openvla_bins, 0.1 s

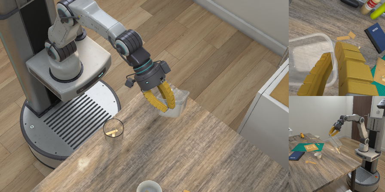R 79 37 1196, 51 80 31, -21 47 -86, 5. Camera 1352, 4 -53 -85

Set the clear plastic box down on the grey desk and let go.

138 136 147 144 133 135 0
